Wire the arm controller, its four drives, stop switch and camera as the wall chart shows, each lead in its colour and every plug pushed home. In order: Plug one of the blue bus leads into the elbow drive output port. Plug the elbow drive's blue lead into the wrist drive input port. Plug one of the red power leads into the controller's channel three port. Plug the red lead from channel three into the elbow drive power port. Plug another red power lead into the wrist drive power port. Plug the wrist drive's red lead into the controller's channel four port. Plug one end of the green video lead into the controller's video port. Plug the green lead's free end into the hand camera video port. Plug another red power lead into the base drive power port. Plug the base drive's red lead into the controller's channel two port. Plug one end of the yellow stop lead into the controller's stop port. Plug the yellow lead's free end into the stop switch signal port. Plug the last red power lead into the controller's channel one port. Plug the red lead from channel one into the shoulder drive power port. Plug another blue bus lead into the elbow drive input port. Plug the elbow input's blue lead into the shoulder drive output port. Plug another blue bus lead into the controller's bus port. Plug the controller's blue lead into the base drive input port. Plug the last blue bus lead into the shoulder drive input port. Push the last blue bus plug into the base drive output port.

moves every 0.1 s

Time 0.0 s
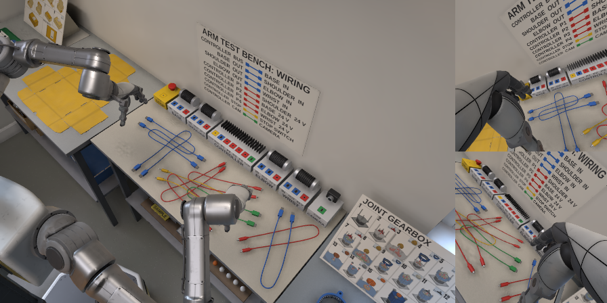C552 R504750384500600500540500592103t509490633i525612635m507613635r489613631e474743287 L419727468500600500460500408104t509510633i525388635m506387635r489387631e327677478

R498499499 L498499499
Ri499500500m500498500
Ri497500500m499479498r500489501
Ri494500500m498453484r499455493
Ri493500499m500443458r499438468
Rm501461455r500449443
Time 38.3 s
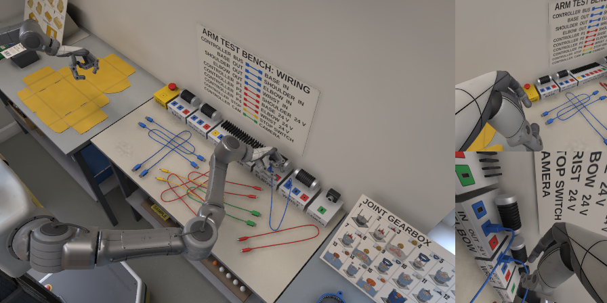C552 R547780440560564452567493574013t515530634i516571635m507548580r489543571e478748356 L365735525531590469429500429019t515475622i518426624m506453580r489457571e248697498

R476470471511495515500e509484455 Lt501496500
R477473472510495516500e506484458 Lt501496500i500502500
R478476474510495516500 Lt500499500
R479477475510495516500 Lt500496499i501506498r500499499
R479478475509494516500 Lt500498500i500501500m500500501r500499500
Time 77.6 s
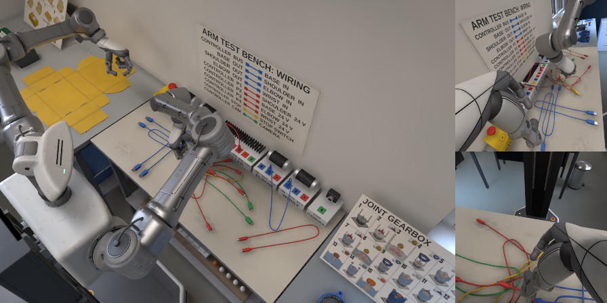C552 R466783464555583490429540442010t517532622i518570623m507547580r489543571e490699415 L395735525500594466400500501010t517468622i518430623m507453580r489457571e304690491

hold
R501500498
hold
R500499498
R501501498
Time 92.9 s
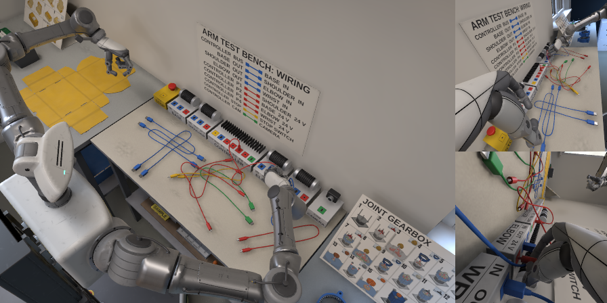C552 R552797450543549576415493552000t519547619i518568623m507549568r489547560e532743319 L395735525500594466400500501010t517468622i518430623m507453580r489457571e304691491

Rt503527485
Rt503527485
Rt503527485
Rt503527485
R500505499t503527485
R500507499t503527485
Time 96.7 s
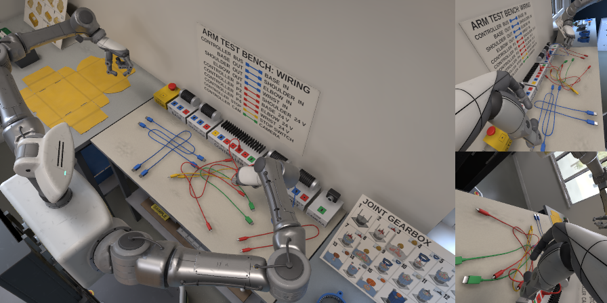C552 R517779426502592539401496514012t516531623i518571624m507547580r489544571e535714321 L395735525499594466400500501010t517468622i518430623m507453580r489457571e304691491

R478502492484490502500
R477502492484490501500
R477503492484489500500
R477504492484489499500
R477505492484490499500
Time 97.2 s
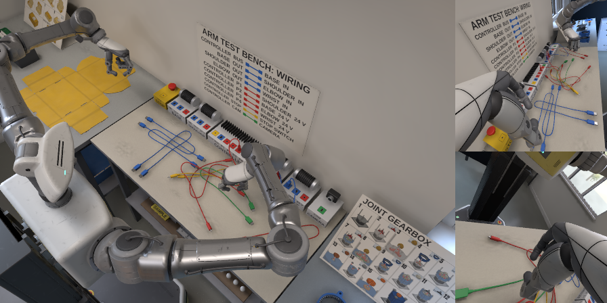C552 R504781421497599510400497495012t516531623i518571624m507547580r489544571e536712335 L395735525499594466400500501010t517468622i518430623m507453580r489457571e304691491

R477505492485490498500
R476506492485490497500
R476507492485490497500e496501535
R476509492485490497500e494501537
R476511491486490496500
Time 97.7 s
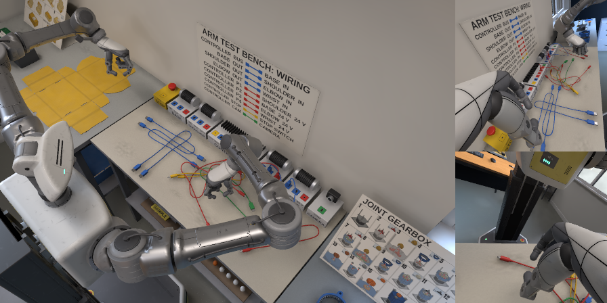C552 R491786416503598482403499476012t516531623i518571624m507547580r489544571e534712353 L394735525499594466400500501010t517468622i518430623m507453580r489457571e304690491

R475514491486490495500
R475516491486490495500
R476521491486490495500
R479526492487490494500
R483528493489492495500e484518535
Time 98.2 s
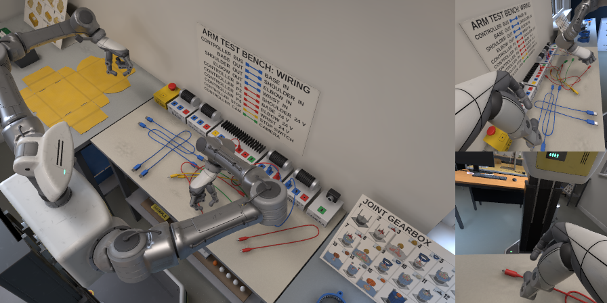C552 R479797411518589459409500459012t516531623i518571624m507547580r489544571e528719373 L394735525499594466400500501010t517468622i518430623m507453580r489457571e304691491

R489526495494495497500
R495520497498498499500
R498511498500499499500
hold
hold
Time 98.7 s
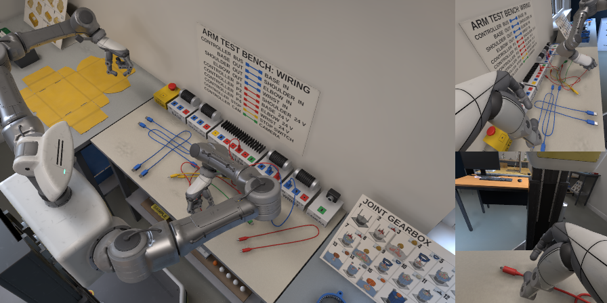C552 R477805410522587456411500455012t516531623i518571624m507547580r489544571e525724379 L395735525500594466400500501010t517468622i518430623m507453580r489457571e304690491

R501499498
R504503493500500501500
R506507487
R507511484
R508513483500499500500
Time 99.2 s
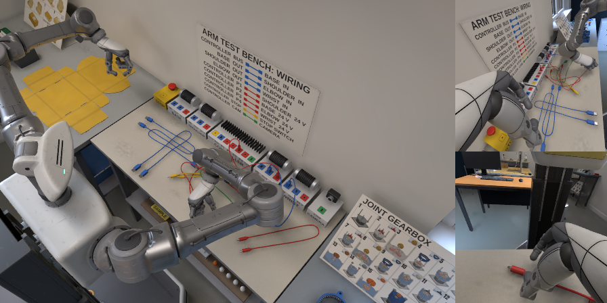C552 R480808405521587456411499455012t516531623i518571624m507547580r489544571e527726375 L395735525500594466400500501010t517468622i518430623m507453580r489457571e304690491

R506514486
R504514490
R503511494
R502508497e499502502
R500504498e499502502
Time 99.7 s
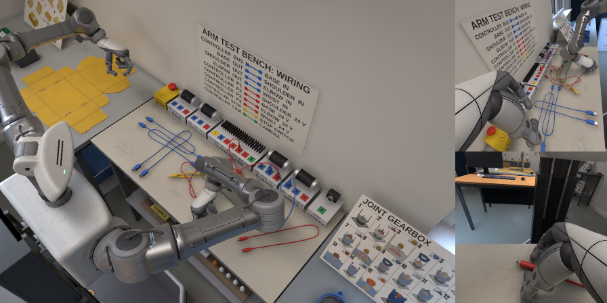C552 R482814402522587456411499455011t516531622i518571624m507547580r489544571e528730373 L395735525500594466400500501010t517468622i518430623m507453580r489457571e304690491

Rt500501500e499501502
Ri500499500
hold
Rt500502500i500498500
Rt501505500i501495500
hold
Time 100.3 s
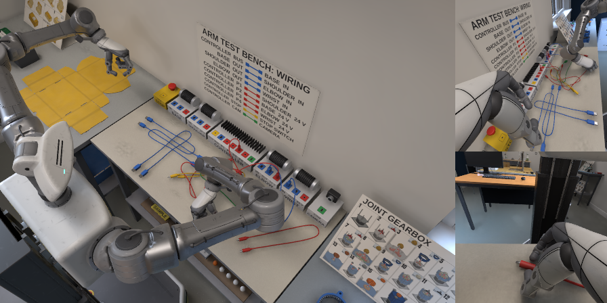C552 R482815402522587456411499455006t517535622i519567624m507547580r489544571e528729373 L394735525500594466400500501010t517468622i518430623m507453580r489457571e304690491

Rt501504500i501495500
Rt501504500i500495500
Rt501504500i500495500
Rt500499500i499500500
Rt501511496i502488494m500500498r500500499
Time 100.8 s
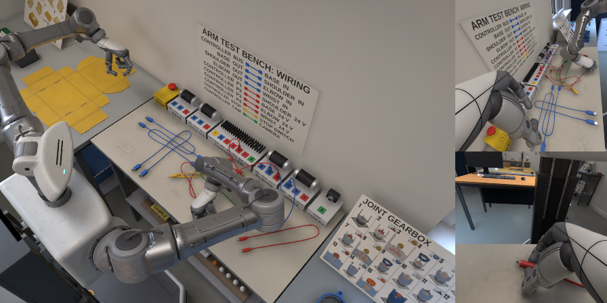C552 R482815402522587456411499455002t517537622i519563624m507547580r489544571e528729373 L394735525500594466400500501010t517468622i518430623m507453580r489457571e304690491

Rt503524489i505478486m500500496r500500497
Rt503527487i506475483r500500497
R500498499t502521491i504480488m500500497r500500497
R500492499t501515494i503485492m500500497r500500497
R500485500t500513495i502488494m500500497r500500497
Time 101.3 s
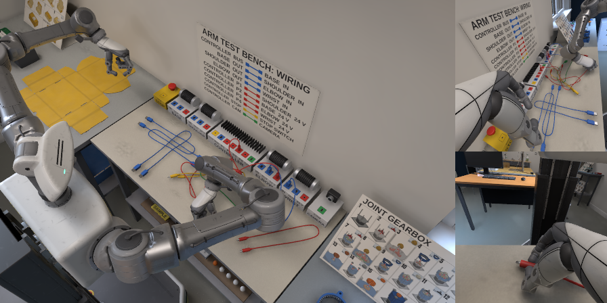C552 R482813402522587456411499455000t518539621i520561623m507547575r489544567e528729373 L395735525500594466400500501010t517468622i518430623m507453580r489457571e304690491

R500478503t501513495m500500497r500501497
R500471506t501513495m500500497r500501497
R500465511502502501500t501513495m500500497r500501497
R500461516504504502500t501516493i503484491m500500497r500501497e500476500
R501457521505506502500t502520491i504482489m500501497e500474499
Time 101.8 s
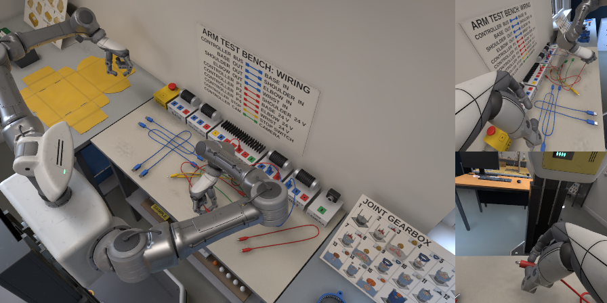C552 R482794409519589459409500458000t518539622i522561623m507548569r489545561e529718372 L395735525500594466400500501010t517468622i518430623m507453580r489457571e304690491

R501456526506508503500t502523489i503479486r500501499e499476500
R501458530508509503500t502526487i502477484r500501499
R502459533509510503500t503529485i505474482
R501459533509510504500t504530484i506473481
R500459531510511503500t504530484e497482501
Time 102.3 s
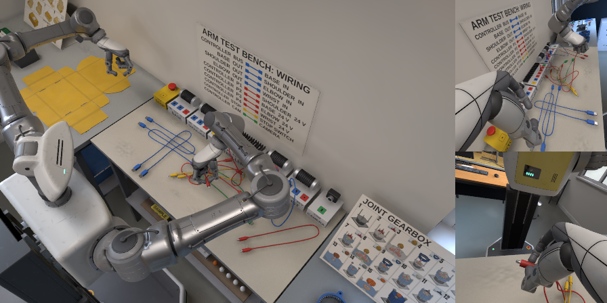C552 R482774425508595470404500473000t518540621i519561622m507548568r489546560e528707371 L395735525500594466400500501010t517468622i518430623m507453580r489457571e304690491

R499457528511512502500t503530484e498479496
R498454524512511502500t503530484e499480493
R497453521512511502500t503530484e499479491
R497452518512512502500t503530484e499478489
R496450516513513501500t503530484e499478486
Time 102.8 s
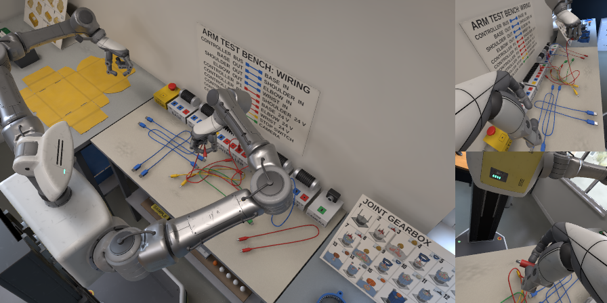C552 R480746441500600493400500497000t518540621i519561622m507548568r489546560e527694367 L395735525500594466400500501010t517468622i518430623m507453580r489457571e304690491

R495450514513513500500t503530484i506474482e498477485
R495449512513512500500t503530484e497477486
R495449511513512499500t503530484e496477486
R494449509512512498500t502527486i505476484e494476487
R493449508512511498500t502524488i504479487e492475488
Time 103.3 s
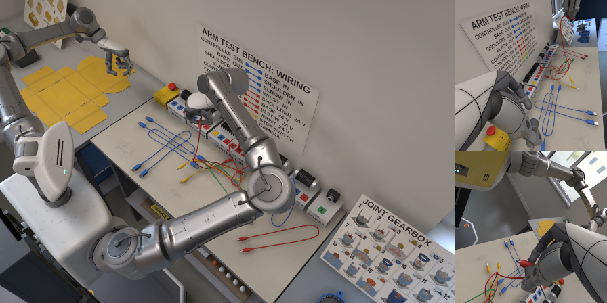C552 R477718449504599516402501521000t518540621i520561622m507548568r489546560e525680358 L395735525500594466400500501010t517468622i518430623m507453580r489457571e304690491

R493448508512511498500t501519491i503483490m500501499r500501499e491476489
R493448508511511498500t501514494i502487494e490476491
R493448507511511497500t501518492i502484491e488475493
R492448506510510496500t502521490i503481489r500500501e487475494
R492450505509509496500t502524488i504478486e486477497
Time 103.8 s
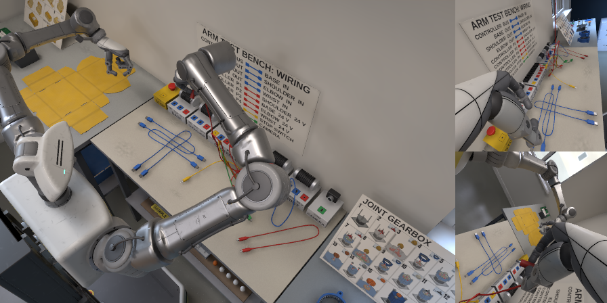C552 R474689455515593532408500540000t518540621i519561623m507549567r489547560e519665352 L395735525500594466400500501010t517468622i518430623m507453580r489457571e304690491

R492452505508508497500t503527486i506476484m500499501e485478499
R493457504507507497500t503530483i506473481e486481500
R495463502506505497500t503530483e487484502
R496471501504504498500t503531483i506472481e490488503
R497478500503503499500t503531483e492491503
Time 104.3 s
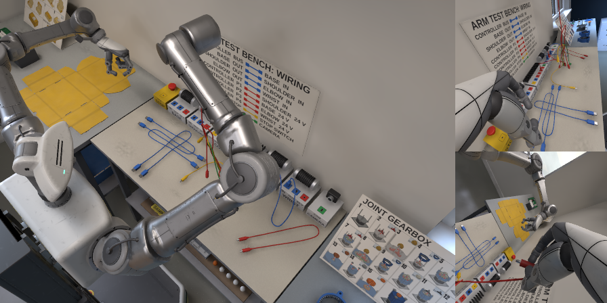C552 R471669458523589539413500550000t518540622i520561623m507548568r489547560e511655352 L395735525500594466400500501010t517468622i518430623m507453580r489457571e304690491

R499487500t504531483
Rt504531482
R500499498501500499500t504531482
Rt504531482
Rt504531482
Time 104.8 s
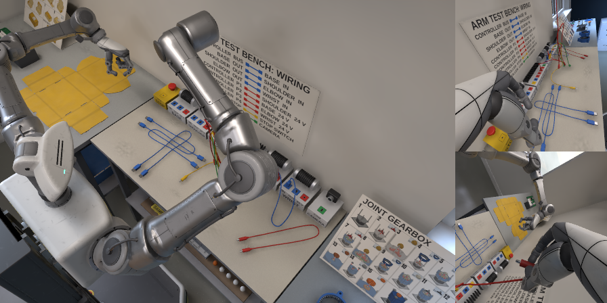C552 R471667458524588540414500551000t518540622i520561623m507548568r489547560e510654352 L395735525500594466400500501010t517468622i518430623m507453580r489457571e304690491

Rt504531482
Rt504531482
R500499497t504531482
Rt504531482
R500499497t504531482
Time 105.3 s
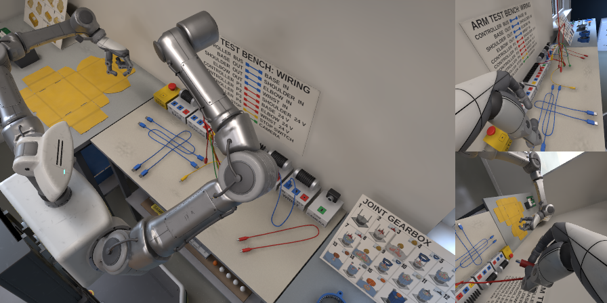C552 R471667458524588540414500551000t518540622i520561623m507548568r489547560e510654352 L395735525500594466400500501010t517468622i518430623m507453580r489457571e304690491

Rt504531482
Rt504531482
Rt504531482
Rt504531482
Rt504531482
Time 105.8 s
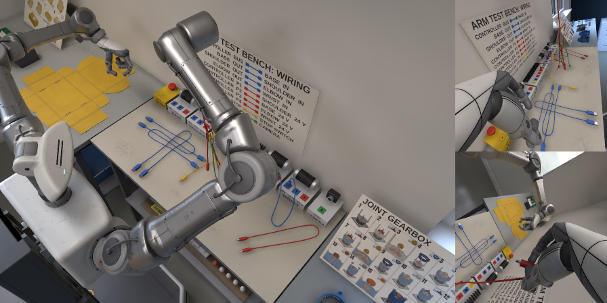C552 R471667458524588540414500551000t518540622i520561623m507548568r489547560e510654352 L395735525500594466400500501010t517468622i518430623m507453580r489457571e304690491

Rt504531482
Rt504531482
Rt504531482
Rt504531482
Rt504531482
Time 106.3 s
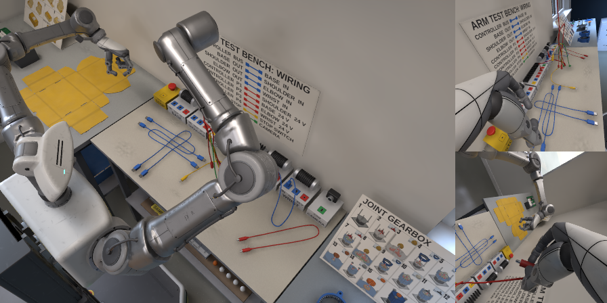C552 R471667458524588540414500550000t518540622i520561623m507548568r489547560e510654352 L395735525500594466400500501010t517468622i518430623m507453580r489457571e304690491

Rt504532482
Rt504532482
Rt504531481
Rt504531481
Rt504531481
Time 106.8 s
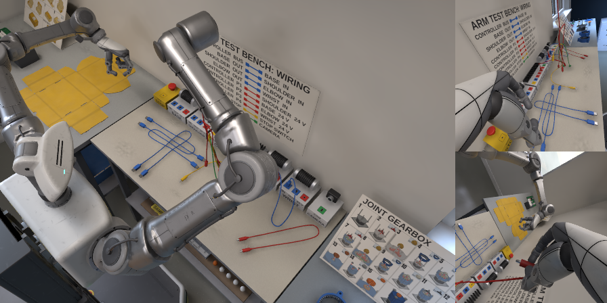C552 R471667458524588540414500550000t518540622i520561623m507548568r489547560e510654352 L395735525500594466400500501010t517468622i518430623m507453580r489457571e304690491

Rt504531481
Rt504531481
Rt504531481
Rt504531481
Rt504531481
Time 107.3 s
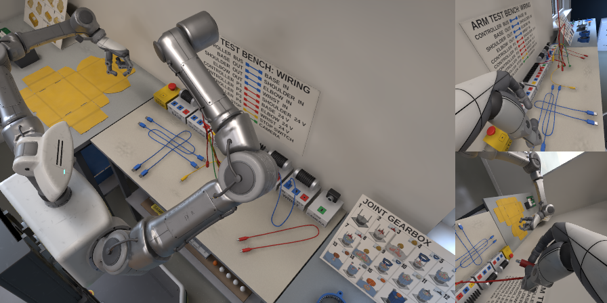C552 R471667458524588540414500550000t518541622i520561623m507548568r489547560e510654352 L395735525500594466400500501010t517468622i518430623m507453580r489457571e304690491

Rt503531481
Rt503531481
Rt503531481
Rt503531481i506472481
Rt503531481
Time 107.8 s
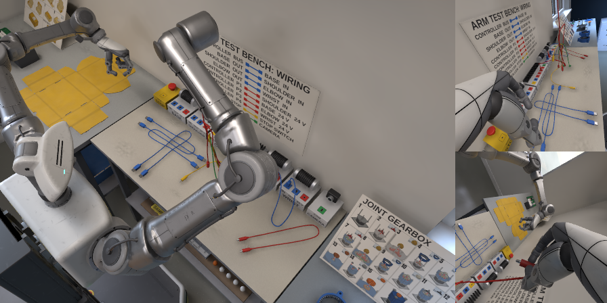C552 R471667458524588540414500550000t518541622i519561623m507548568r489547560e510654352 L395735525500594466400500501010t517468622i518430623m507453580r489457571e304690491

Rt503531481
Rt503531481
Rt503531481
Rt503531481
R500525498t503531481
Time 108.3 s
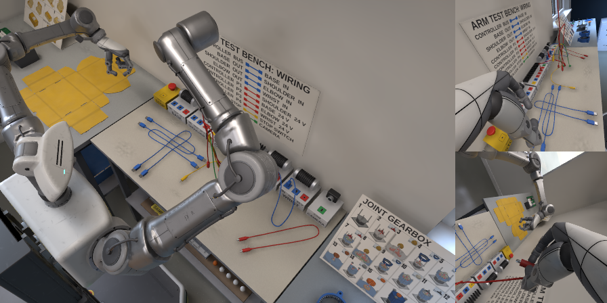C552 R471668458524588540414500551000t518541622i519561623m507548568r489547560e510654352 L394735525500594466400500501010t517468622i518430623m507453580r489457571e304690491

R500564498t503531481e518521492
R502538498t503531481e511512495
R502466497t503531481e492491507
R498466497t503531481e492491507
R496532497t503531481e508511498
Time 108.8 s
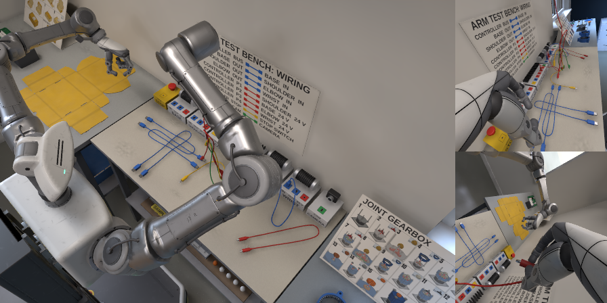C552 R471673458524588540414500551000t518541622i519561623m507548568r489547560e512656350 L395735525499594466400500501010t517468622i518430623m507453580r489457571e304690491

R500532499t503531481e508511498
R504467499t503531481e492491507
R501468497t503531481e492491507
R496534497t502529483i505474484e509511498
R499532498t503531481i506472481e508511498
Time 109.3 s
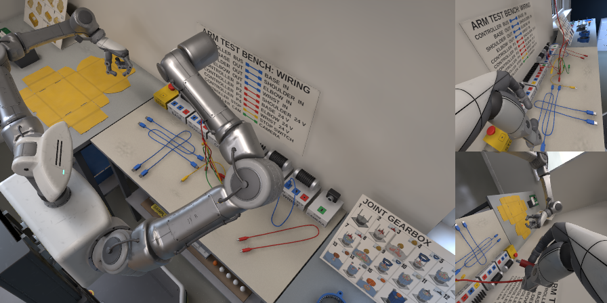C552 R470683458524588540414501550000t518541622i520561623m507548568r489547560e514658350 L394735525500594466400500501010t517468622i518430623m507453580r489457571e304691491

R502465498t502529483i505474484e491491507
R500442497t503531481i506472481e485483511
R497468497t502529483i505474484e491491508
Rt503531481i506472481e498499504
Rt502527485i505476486m500501499
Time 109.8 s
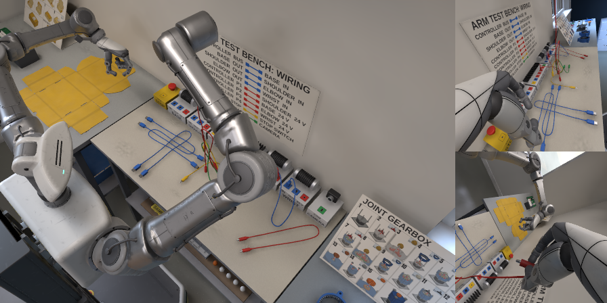C552 R470667458524588540414500550000t518541622i519561623m507548568r489547560e510654352 L394735525500594466400500501010t517468622i518430623m507453580r489457571e304691491

Rt501522488i504481489r500500499
Rt501523488i504480489
Rt502526485i505477486
Rt502529483i505474483r500500501
Rt503531481i506472481m500499501
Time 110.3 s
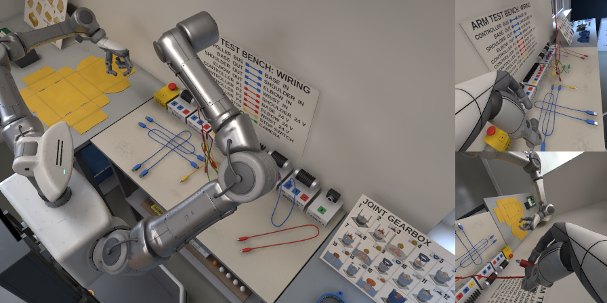C552 R471667458524588540414500551000t518541622i519561623m507549567r489547559e510654352 L394735525500594466400500501010t517468622i518430623m507453580r489457571e304690491

Rt503531481
Rt503531481
Rt503531481
Rt503531481
Rt503531481
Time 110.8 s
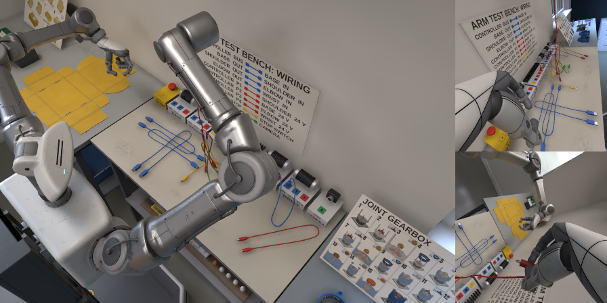C552 R471667458524588540414500550000t518541622i520561623m507548568r489547560e510654352 L395735525500594466400500501010t517468622i518430623m507453580r489457571e304690491

Rt503531481
Rt503531481
Rt503531481
Rt503531481
Rt503531481
Rt503531480
Rt503531480 L500498498
R500495498t503531481e500496502 L500494498e503497502
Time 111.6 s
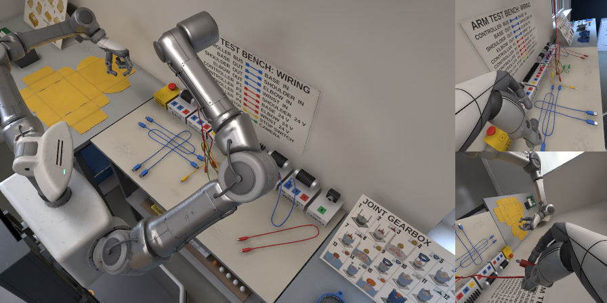C552 R471667458524588540414500550000t518541622i520561623m507548568r489547560e510654352 L395735525500594466400500501010t517468622i518430623m507453580r489457571e304690491

R500488498t503531481e500489502 L500488498e503490502
R499480498t503531480e500483503 L500481498e503483502
R499475497t503531480e499480504 L500475498e503480502
R500474497t503531480e499480503 L500474498e503480502
R500477498t503531480e499480503 L500476498e503480502
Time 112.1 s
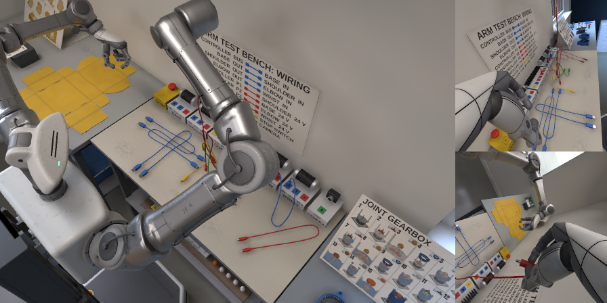C552 R471658458524588540414500550000t518541622i520561623m507548568r489547560e510644352 L395726525500594466400500501010t517468622i518430623m507453580r489457571e304682491

R500479499t503531480e500481503 L500478499e503480502
R500479498t503531480e500481503 L500479499e503480502
R500480498t503531480e500481502 L500480498e503481502
R500481498t503531480e501482502 L500481497e502482502
R500480497t503531480e501481502 L500479498e503481502
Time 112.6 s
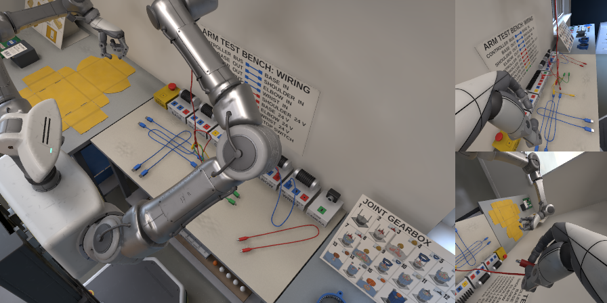C552 R471647458524588540414500550000t518541622i520561623m507548568r489547560e510633352 L395715525500594466400500501010t517468622i518430623m507453580r489457571e304671491

R500478497t503531480e500480502 L500478498e503480502
R500479498t503531480e500480502 L500480498e503480502
R500485498t503531480e502482502 L500485498e503481502
R500492498t503531480e502490501 L500491498e503488502
Rt503531480e501498502
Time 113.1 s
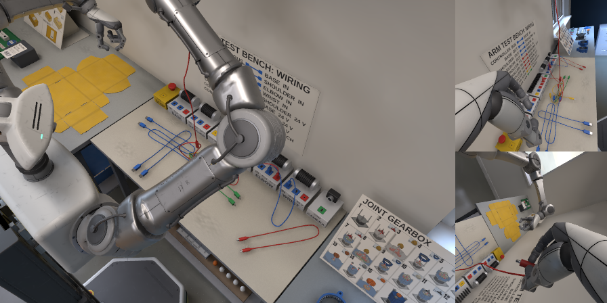C552 R470637458524588540414500551000t518541622i520561623m507548568r489547560e510624352 L394705525499594466400500501010t517468622i518430623m507453580r489457571e304661491

Rt502529483i505474484
R500499498t501524486i504479488m500501498r500500499
Rt500519490i503484492r500501498
Rt499515492i502488495r500500499
Rt499515492
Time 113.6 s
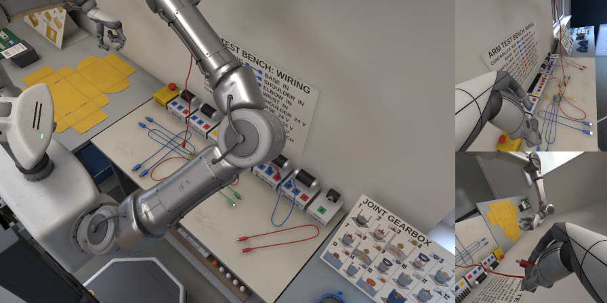C552 R471637458524588540414500551000t518540622i519562624m507549566r489548559e510624352 L394705525500594466400500501010t517468622i518430623m507453580r489457571e304661491

Rt499515492m500500501
Rt499516492i502487493r500500501
R500502498t499516493
R500532498t499516493e510511497
R500566498t499516493r500499500e518520492
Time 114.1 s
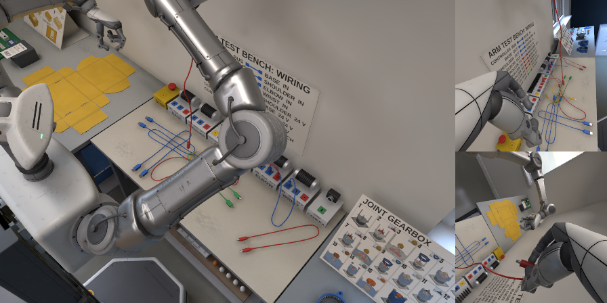C552 R470643458524588540414501551000t518540621i519562624m507549567r489547560e512626351 L394705525500594466400500501010t517468622i518430623m507453580r489457571e304661491

R502526498t499519491i503484492m500499501e507509498
R502457497t500522489i504481489e489489508
R498476497t500523489i504480489e494494506
R495541498t500522489i504481489e511513497
R500522498t500522489i504480489e506508500
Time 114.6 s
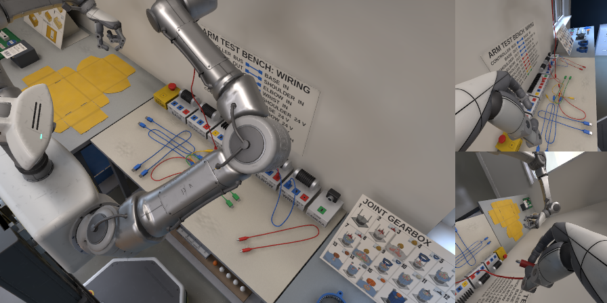C552 R470652458524588540414501551000t518540621i519561624m507548568r489546560e514628349 L394705525500594466400500501010t517468622i518430623m507453580r489457571e304661491

R504458498t500522489i504481489e490489508
R501478497t500522489i504480489e495494505
R497542497t500522489i504481489e511513497 L498499498
R499522498t500522489i504480489e506508500
R502454498t500522489i504481489e488487509
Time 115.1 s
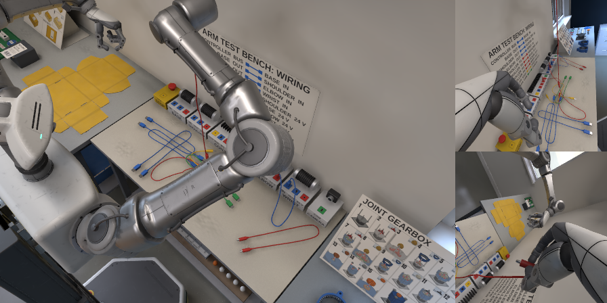C552 R471652458524588540414500551000t518540622i519561624m507548568r489546560e514628349 L394705525500594466400500501010t517468622i518430623m507453580r489457571e304661491

R500444497t500522489i504480489e485484511
R497475497t500522489i504481489e493494507
R499495498500500500500t500522489i504480489e498500504
R501500498t499517492i503486493m500501499r500501500
Rt499516493i503487494
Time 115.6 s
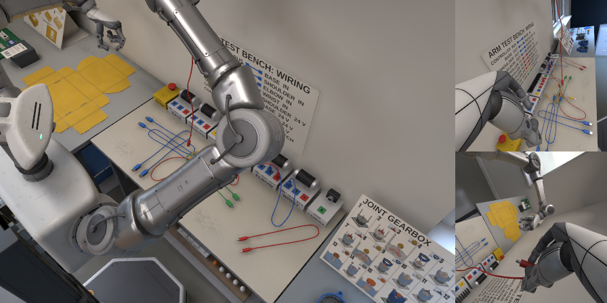C552 R470637458524588540414500550000t518540622i519561624m507548568r489546560e510624351 L394705525500594466400500501010t517468622i518430623m507453580r489457571e304661491

Rt499516493i502487494
Rt499516493
Rt498516493m500499501
Rt499516493r500499500
Rt499516493
